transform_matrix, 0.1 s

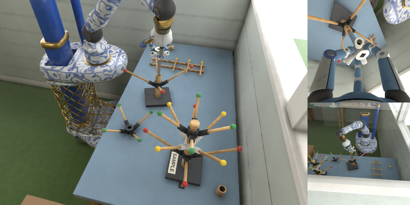R 441 -242 311, -7 43 -90, -14 89 43, 35, tips 0 -21 146, 25 11 153, -25 11 153. Base. Camera 469 -1070 819, -4 70 -71, 100 7 1
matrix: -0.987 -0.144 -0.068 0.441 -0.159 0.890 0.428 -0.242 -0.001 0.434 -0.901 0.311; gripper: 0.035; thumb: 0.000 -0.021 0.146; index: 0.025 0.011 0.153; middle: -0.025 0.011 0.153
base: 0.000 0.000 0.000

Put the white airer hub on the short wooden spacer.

matrix: -0.987 -0.143 -0.069 0.441 -0.159 0.888 0.432 -0.242 -0.001 0.437 -0.899 0.309; gripper: 0.020; index: 0.011 0.008 0.150; middle: -0.011 0.008 0.150
